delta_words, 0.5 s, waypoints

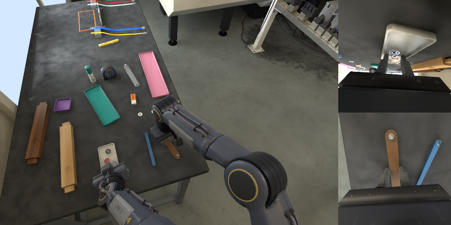R -7 701 337, 0 100 0, -84 0 -54, 24. L -221 695 225, -37 70 62, -86 0 -51, 31. Base. Camera 714, 0 83 56, 100 0 0

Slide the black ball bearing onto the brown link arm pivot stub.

R right 0 cw 1 close 24 L up 15 away 1 tipaway 0 close 3
